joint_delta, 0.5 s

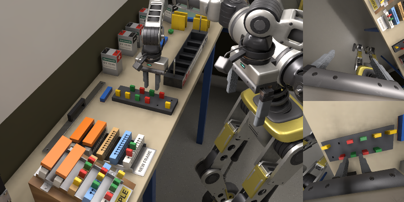R joints 91 62 -99 126 -94 83 14, 350 -224 927, 0 0 -100, 77 -64 0, 32. L joints -4 128 40 112 -42 100 -138, 298 272 1221, 0 0 -100, 0 -100 0, 110. Torso joints 418. Base. Camera 688 782 1735, -24 -73 -64, -95 32 0

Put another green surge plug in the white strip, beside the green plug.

R466493484490461471503500
